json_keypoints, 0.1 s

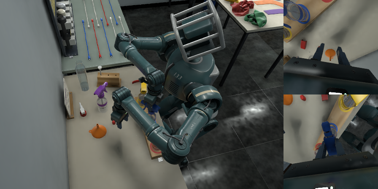R 258 110 195, 1 0 -100, -74 -68 -1, 28. L 422 167 190, 0 0 -100, 74 68 0, 42. Base. Camera 514 711 1087, -20 -60 -78, -96 26 4
{"right": {"points": [256.3, 110.1, 315.4, 275.2, 126.3, 195.6, 239.9, 93.9, 195.2]}, "left": {"points": [421.9, 166.0, 309.6, 444.6, 187.4, 189.6, 399.0, 145.6, 189.5]}, "base": [0.0, 0.0, 0.000]}

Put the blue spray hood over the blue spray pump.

{"right": {"points": [256.2, 109.7, 315.9, 264.9, 117.3, 196.0, 250.1, 103.8, 195.8]}, "left": {"points": [421.8, 166.1, 309.5, 444.5, 187.5, 189.6, 399.0, 145.6, 189.4]}, "base": [-0.2, -0.1, 0.000]}
